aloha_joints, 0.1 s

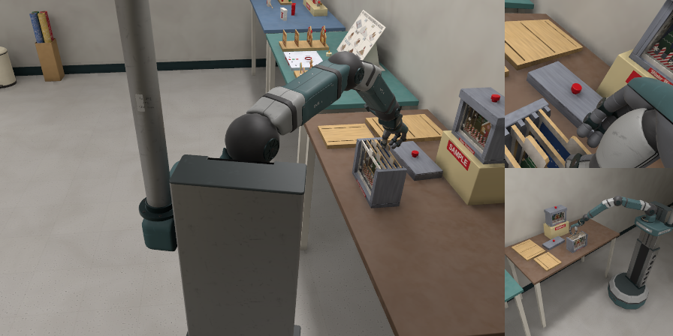R joints 34 74 58 9 27, 702 -404 172, 23 17 -96, 56 -83 -1, 21, tips 15 28 124, 21 64 125, 3 63 125. Torso joints 880. Base. Camera -751 -120 974, 83 12 -54, 15 -99 0
[0.600, 1.283, 1.007, 0.164, 0.473, 0.22, 0.015, 0.028, 0.124, 0.021, 0.064, 0.125, 0.003, 0.063, 0.125, 0.880, 0.000, 0.000, 0.000]

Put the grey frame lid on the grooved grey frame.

[0.599, 1.268, 1.017, 0.168, 0.473, 0.22, 0.015, 0.028, 0.125, 0.021, 0.064, 0.125, 0.004, 0.064, 0.125, 0.880, 0.000, 0.000, 0.000]
